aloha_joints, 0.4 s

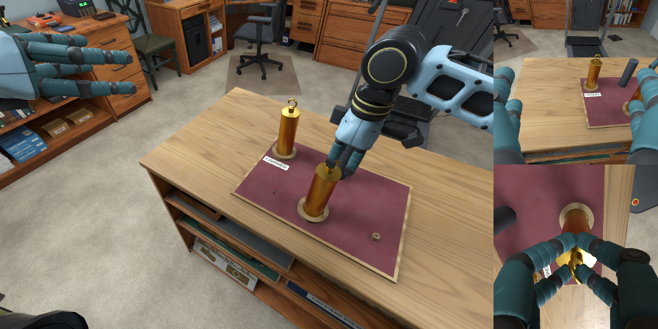R joints 98 35 -86 97 97 -98 -93, 476 -118 213, 1 0 -100, -91 42 -1, 0, tips 19 -6 130, 19 7 130, -19 7 130, -19 -9 130. L joints -5 60 57 140 -84 72 -77, 403 286 422, 83 -47 -29, -47 -88 7, 112, tips 19 66 131, 19 -66 131, -19 -66 131, -19 66 131. Torso joints 702. Camera 130 17 561, 66 13 -74, 20 -98 0
[-0.084, 1.047, 0.990, 2.452, -1.468, 1.265, -1.346, 1.00, 0.019, 0.066, 0.131, 0.019, -0.066, 0.131, -0.019, -0.066, 0.131, -0.019, 0.066, 0.131, 1.714, 0.617, -1.495, 1.687, 1.699, -1.709, -1.621, 0.00, 0.019, -0.006, 0.130, 0.019, 0.007, 0.130, -0.019, 0.007, 0.130, -0.019, -0.009, 0.130, 0.702]

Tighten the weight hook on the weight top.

[-0.087, 1.043, 0.988, 2.454, -1.472, 1.264, -1.349, 1.00, 0.019, 0.066, 0.131, 0.019, -0.066, 0.131, -0.019, -0.066, 0.131, -0.019, 0.066, 0.131, 1.746, 0.592, -1.532, 1.708, 1.734, -1.683, -0.558, 0.00, 0.019, -0.004, 0.129, 0.019, 0.003, 0.128, -0.019, 0.005, 0.129, -0.019, -0.008, 0.129, 0.704]
